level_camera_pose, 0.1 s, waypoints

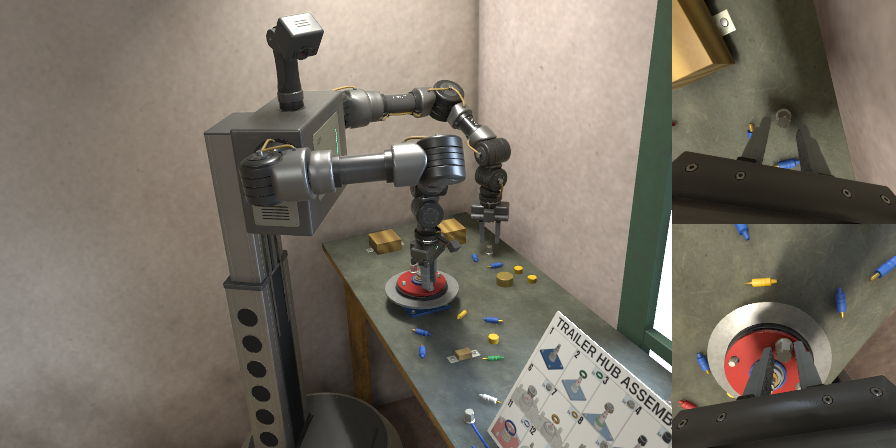R 173 874 1453, 0 100 0, -55 0 -84, 27. L 403 919 1756, 0 100 0, 95 0 -30, 34. Base. Camera 971, -4 43 90, 100 9 0
R543718613500600500445500416027 L601730689500600500595500470034 B500500500

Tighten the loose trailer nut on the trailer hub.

R543718613500600500517500402027 L601730689500600500595500469034
